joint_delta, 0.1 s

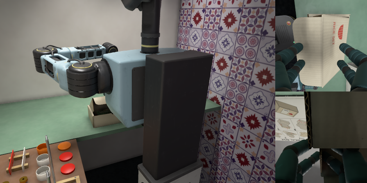R joints 64 25 -130 115 -35 -115 31, 435 -110 112, 100 -10 0, 10 100 -1, 0, tips 18 -7 130, 19 6 130, -19 6 131, -19 -7 130. L joints 94 21 -89 104 86 -94 -104, 430 24 212, 13 7 -99, 98 -13 12, 65, tips 19 41 131, 19 -40 131, -19 -40 131, -19 41 131. Torso joints 717. Base. Camera -526 389 607, 80 -47 -37, -50 -86 1

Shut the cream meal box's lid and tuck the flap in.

R500500500500500501501500t500519490i500473483m500470480r500529480 L460442512429523528500501i500500500m500500500 B500500500
